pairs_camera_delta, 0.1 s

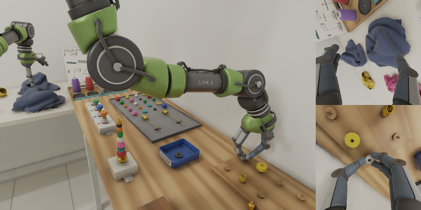R 279 153 604, -10 91 40, -99 -10 -1, 10, tips 0 -14 145, 12 14 146, -12 13 146. L -647 -171 1049, -5 53 84, -10 84 -54, 126, tips 0 75 145, 12 -74 147, -12 -74 147. Base. Camera 419, 1 -92 -40

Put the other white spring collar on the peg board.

R: position x=+0 y=+6 z=+3 rotation rx=+0.0 ry=+0.0 rz=-0.1 grip=-10 thumb thumb_x=+0 thumb_y=+7 thumb_z=-3 index index_x=+0 index_y=-6 index_z=-2 middle middle_x=+0 middle_y=-7 middle_z=-2 | L: position x=+0 y=+0 z=+0 rotation rx=+0.0 ry=+0.0 rz=-0.1 | base forward=+0 left=+0 turn_left=+0.0
